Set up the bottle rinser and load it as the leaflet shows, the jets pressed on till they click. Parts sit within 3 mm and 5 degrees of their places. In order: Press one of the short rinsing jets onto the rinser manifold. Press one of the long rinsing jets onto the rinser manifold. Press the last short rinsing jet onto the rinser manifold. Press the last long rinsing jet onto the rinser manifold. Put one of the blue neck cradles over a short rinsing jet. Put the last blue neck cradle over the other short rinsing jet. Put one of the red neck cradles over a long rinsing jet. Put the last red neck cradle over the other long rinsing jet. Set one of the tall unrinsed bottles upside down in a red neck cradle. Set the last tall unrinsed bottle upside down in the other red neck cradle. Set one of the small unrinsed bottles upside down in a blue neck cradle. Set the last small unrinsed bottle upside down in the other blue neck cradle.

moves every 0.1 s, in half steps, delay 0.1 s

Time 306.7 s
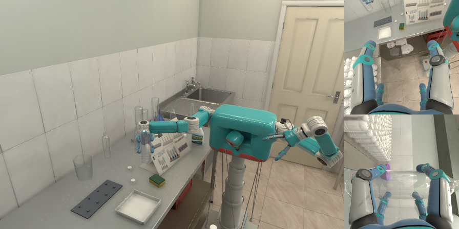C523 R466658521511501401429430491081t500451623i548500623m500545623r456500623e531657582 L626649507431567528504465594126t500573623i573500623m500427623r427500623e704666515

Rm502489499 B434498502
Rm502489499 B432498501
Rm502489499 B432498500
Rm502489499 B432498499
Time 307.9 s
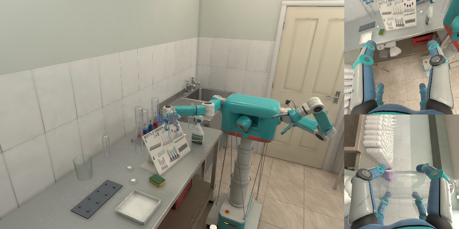C523 R499658585512501401430430491081t500451623i548500623m500545623r456500623e564657647 L659649572431567527504466594126t500573623i573500623m500427623r427500623e738666582

Rm503489499
Rm503489499
Rm503489499
Rm503489499
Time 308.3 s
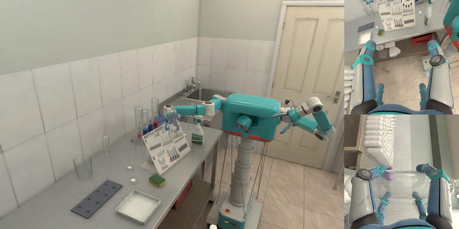C523 R499658588511501401429430491081t500451623i548500623m500545623r456500623e566657651 L659649573431567528505465594126t500573623i573500623m500427623r427500623e739666584

Ri487500499m503489499
Rm503489499
Rm503489499
Rm503489499
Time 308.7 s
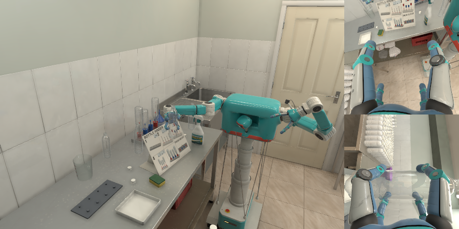C523 R499658588511501401429430491081t500451623i548500623m500545623r456500623e566657651 L659649574431567528505466594126t500573623i573500623m500427623r427500623e739666584

Rm503489499
Rm503489499
R501488503m503489499 B500500500
R501470503m503489499
